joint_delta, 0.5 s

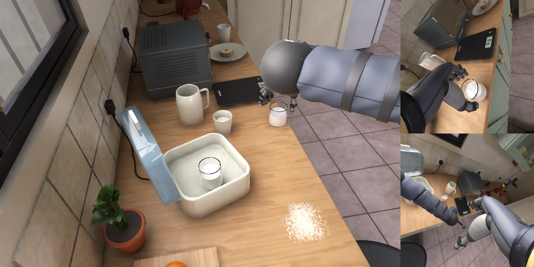R joints 137 25 -81 111 -76 99 -92, 373 -25 1390, 0 0 -100, 100 0 0, 96, tips 15 -12 123, 21 106 124, 4 106 125, -13 107 122, -28 104 102. L joints 91 5 -114 91 50 -65 98, 543 -70 977, 0 0 -100, -99 10 0, 76, tips 15 -1 124, 21 -92 125, 4 -92 125, -12 -92 122, -27 -93 108. Torso joints 799. Camera 230 655 1548, 52 -54 -66, -78 -61 -11

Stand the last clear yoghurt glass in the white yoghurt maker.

R500500500501500500500500 L466492487478466512512501t500500500i500500500m500500500r500500500l500499500
